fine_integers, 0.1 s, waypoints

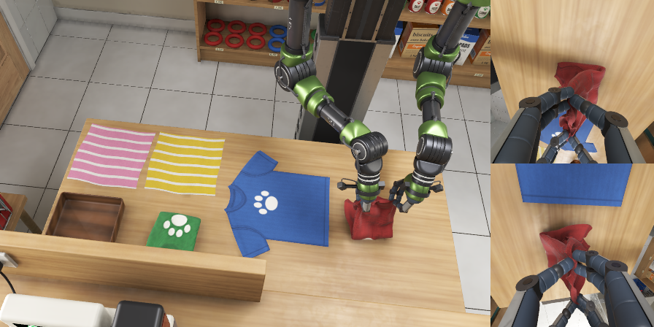R 415 32 156, -16 15 -98, -99 -7 15, 0, tips 0 -6 143, 12 9 146, -12 9 145. L 409 135 157, -15 -17 -98, 99 3 -15, 0, tips 0 5 143, 12 -6 145, -12 -9 146. Base. Camera 1114 -333 1356, -56 0 -83, -6 100 4
41532,3225,15643,22737,-21341,-3484,0,0,-632,14328,1151,901,14580,-1151,873,14542,40949,13524,15725,21586,22434,-3499,0,0,500,14274,1151,-593,14499,-1151,-881,14594,0,0,0

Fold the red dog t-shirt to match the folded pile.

42432,3144,16428,22634,-21292,-3613,0,0,-241,14151,1151,591,14374,-1152,509,14416,41896,13554,16560,21713,22388,-3672,0,0,282,14198,1152,-313,14389,-1151,-384,14386,1,0,0
